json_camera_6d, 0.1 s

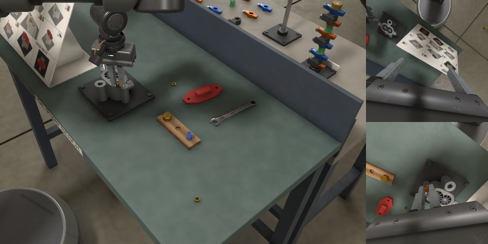R -188 -118 1074, -2 69 72, -99 -12 9, 12. L -446 -538 1004, -2 70 72, -86 -38 34, 110. Base. Camera 803, 2 -70 -72
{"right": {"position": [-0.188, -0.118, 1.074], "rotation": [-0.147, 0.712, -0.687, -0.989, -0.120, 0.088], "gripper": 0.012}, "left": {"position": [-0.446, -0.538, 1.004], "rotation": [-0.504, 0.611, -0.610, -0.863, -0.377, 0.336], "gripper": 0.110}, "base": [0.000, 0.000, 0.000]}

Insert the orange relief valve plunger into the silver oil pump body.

{"right": {"position": [-0.233, -0.143, 1.085], "rotation": [-0.139, 0.714, -0.687, -0.990, -0.114, 0.082], "gripper": 0.007}, "left": {"position": [-0.446, -0.538, 1.005], "rotation": [-0.504, 0.611, -0.610, -0.863, -0.376, 0.337], "gripper": 0.110}, "base": [0.000, 0.000, 0.000]}
